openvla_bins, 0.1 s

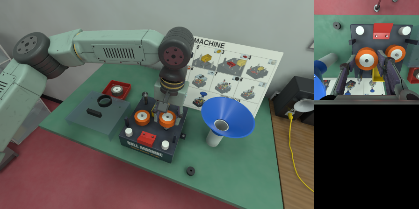R 35 42 524, -3 67 74, -94 -28 21, 54. Base. Camera 556, 3 -67 -75

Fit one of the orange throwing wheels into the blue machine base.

128 129 129 128 128 128 95 128 128 128
